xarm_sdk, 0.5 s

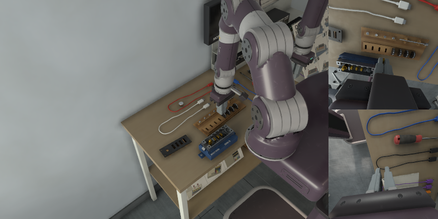R 298 -318 123, -1 1 -100, 100 0 -1, 12. L 373 45 93, 2 0 -100, 4 -100 0, 6. Base. Camera -156 618 940, 60 -34 -73, -59 -80 -11
right.set_servo_cartesian([297.9, -318.4, 123.0, -179.6, -0.4, 90.2])
right.set_gripper_position(111)
left.set_servo_cartesian([373.0, 44.7, 93.3, 179.8, -0.9, 2.0])
left.set_gripper_position(52)
base.move(0.0, 0.0, 0.0)

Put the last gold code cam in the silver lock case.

right.set_servo_cartesian([297.9, -318.1, 123.2, -179.6, -0.3, 90.2])
left.set_servo_cartesian([307.0, 91.2, 93.0, 179.9, -0.6, 0.1])
left.set_gripper_position(4)
